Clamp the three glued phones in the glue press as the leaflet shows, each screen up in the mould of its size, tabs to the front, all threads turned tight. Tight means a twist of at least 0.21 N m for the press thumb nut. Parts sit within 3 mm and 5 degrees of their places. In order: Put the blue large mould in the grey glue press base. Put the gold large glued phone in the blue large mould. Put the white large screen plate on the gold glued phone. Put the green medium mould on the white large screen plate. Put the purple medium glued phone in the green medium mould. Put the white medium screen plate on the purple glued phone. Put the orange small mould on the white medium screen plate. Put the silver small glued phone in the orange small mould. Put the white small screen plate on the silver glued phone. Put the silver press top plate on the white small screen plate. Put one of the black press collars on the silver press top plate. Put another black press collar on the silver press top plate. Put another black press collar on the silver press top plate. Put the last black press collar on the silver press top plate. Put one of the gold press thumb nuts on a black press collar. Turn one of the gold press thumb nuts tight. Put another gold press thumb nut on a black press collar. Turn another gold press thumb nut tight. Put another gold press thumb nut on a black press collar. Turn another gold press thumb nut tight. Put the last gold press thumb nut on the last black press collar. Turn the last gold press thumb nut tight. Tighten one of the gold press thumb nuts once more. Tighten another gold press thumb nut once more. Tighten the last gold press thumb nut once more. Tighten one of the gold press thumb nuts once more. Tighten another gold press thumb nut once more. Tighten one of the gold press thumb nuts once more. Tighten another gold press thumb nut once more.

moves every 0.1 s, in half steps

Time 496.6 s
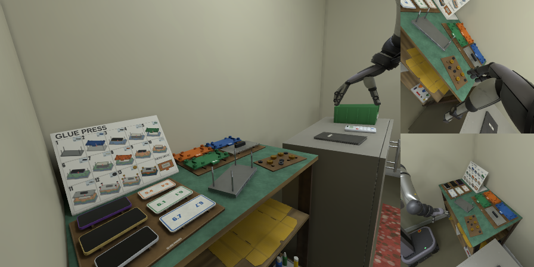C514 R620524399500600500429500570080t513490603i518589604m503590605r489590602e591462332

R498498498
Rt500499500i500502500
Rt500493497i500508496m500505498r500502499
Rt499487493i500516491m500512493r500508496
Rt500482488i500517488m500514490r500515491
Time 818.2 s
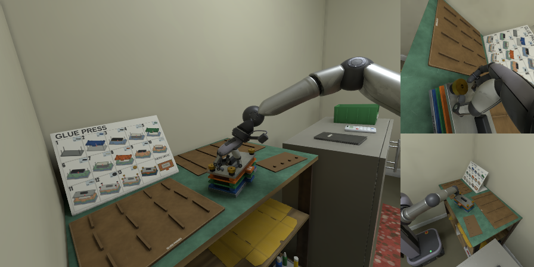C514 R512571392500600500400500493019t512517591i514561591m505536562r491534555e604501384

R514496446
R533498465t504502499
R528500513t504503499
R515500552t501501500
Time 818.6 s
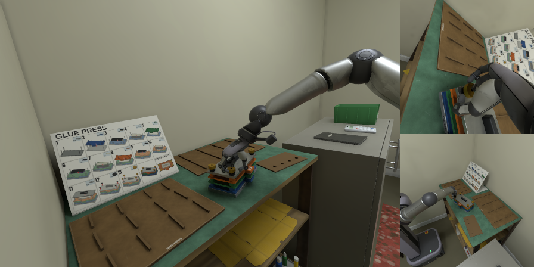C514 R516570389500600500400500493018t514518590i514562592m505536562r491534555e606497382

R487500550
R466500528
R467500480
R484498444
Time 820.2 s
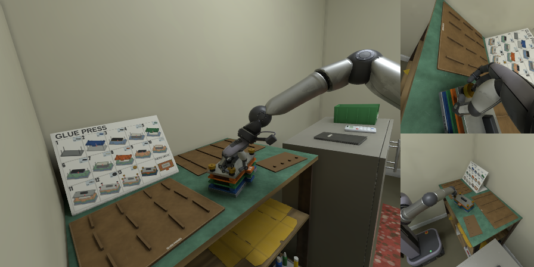C514 R516570389500600500400500492019t514518590i514562592m505536562r491534555e607498382

R487500550
R467502526
R467500480
R484498444
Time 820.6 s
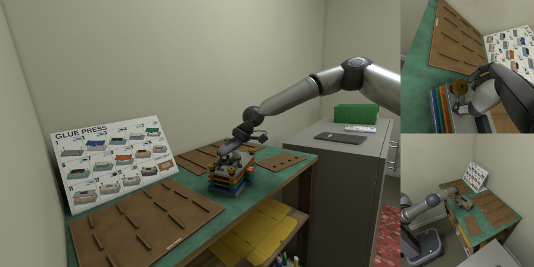C514 R512571392500600500400500493019t512517591i514561591m505536562r491534555e604501384

R514496446
R533496463
R528498511t502502499
R515500552t500501500
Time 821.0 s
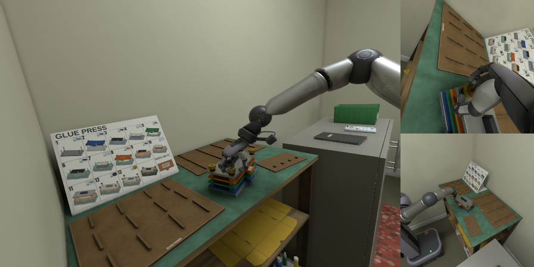C514 R516570389500600500400500493018t514518590i514562592m505536562r491534555e606497382

R486500552
R466502528
R467500480
R484498442
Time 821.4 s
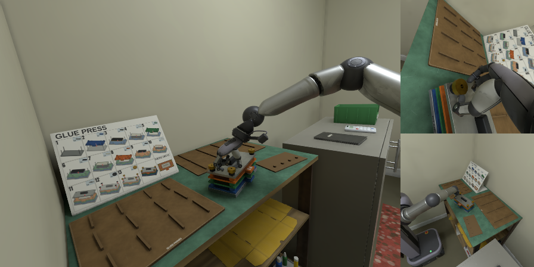C514 R512571392500600500400500493019t512517591i514561591m505536562r491534555e603501384

R514496444
R533496463
R528498513t503502499
R515500554
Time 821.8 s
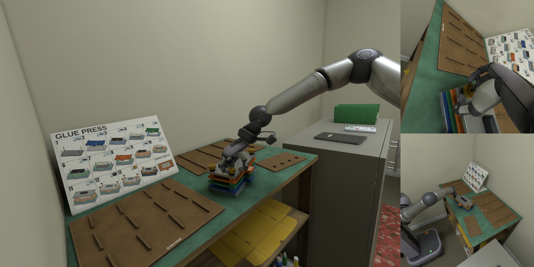C514 R516570389500600500400500493018t514518590i514562592m505536562r491534555e606497382

R486502552
R466502528
R467498480t499500500
R484498444
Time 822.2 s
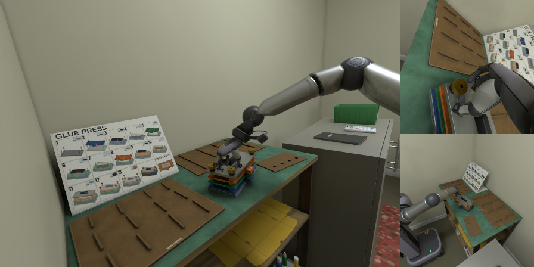C514 R512571393500600500400500493019t511517591i514561591m505536562r491534555e603501384

R504496458
R513500486t505502499
R510500510t505502499
R508500512t503502499
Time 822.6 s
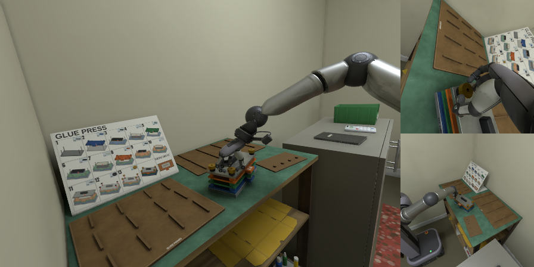C514 R514571390500600500400500493018t514518590i514561591m505536562r491534555e604499382

Re507506505
Rt499500500
hold
hold
hold
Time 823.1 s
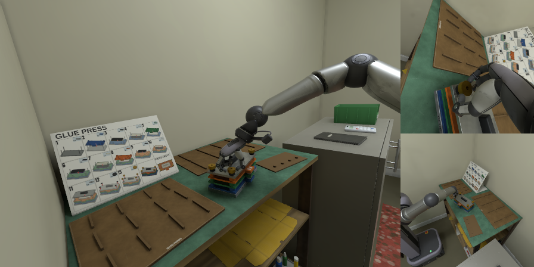C514 R514571390500600500400500493018t514518590i514561591m505536562r491534555e605500383

Re506514511
Re512528521
Re519542530
Re519548532
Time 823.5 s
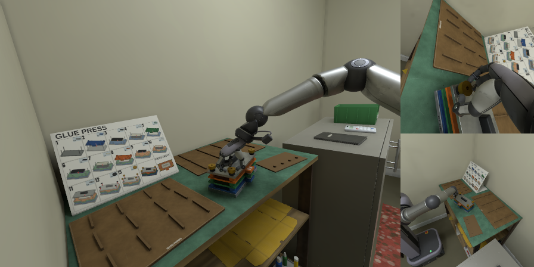C514 R514571390500600500400500493018t514518590i514561591m505536562r491534555e607504386

Re519554532
Rt500505500i500495500e515550527
R500498498500502500500
R498500498500504500500
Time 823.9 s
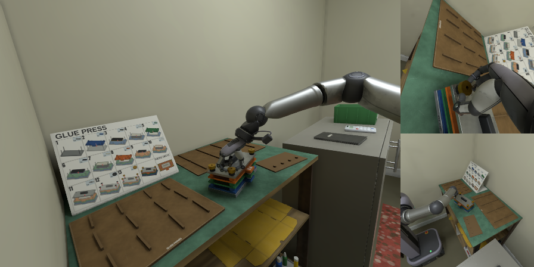C514 R514571391500600500400500493013t514521590i514557591m505536562r491534555e610512391

R498500498t500498500i500497500
R498500498500506500500t500506498i501493497m500500499r500500499
R500500498500516500500t502514494i503486493m500500497r500500497
R500498498500528500500t503520491i504482489
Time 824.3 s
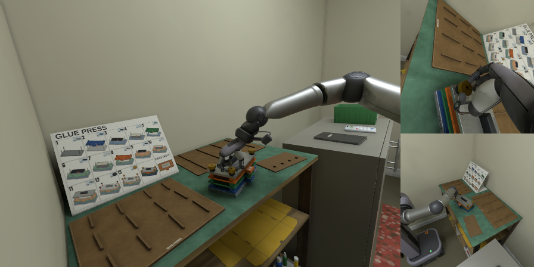C514 R514571391500600500400500498012t514521590i515555591m506536561r491534554e610511390

R500498498500538500500i503483490m500500497
R499498496500542498500t503521490i504481489m500500497r500500498
R499498496500544498500r500500498
R499500496500544500500m500500497r500500498
